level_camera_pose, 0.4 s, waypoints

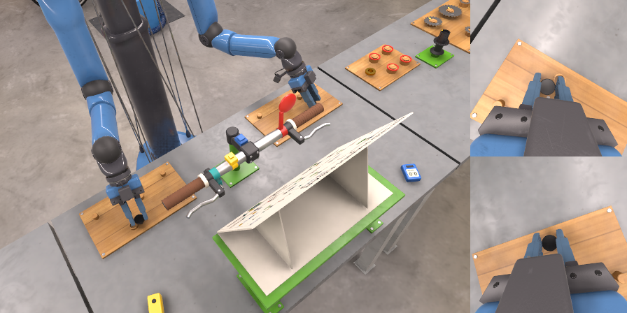R -345 930 505, 25 82 -51, -89 -1 -45, 29. L 230 931 964, 48 82 -31, -55 0 -84, 29. Base. Camera 973, -5 79 61, 100 6 0
R414733376525582449411499455029 L558733491548582469445500416029 B500500500

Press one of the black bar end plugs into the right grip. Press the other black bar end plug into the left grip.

R415725375526582449411501455000 L559725489548582468445499416000 B500499500
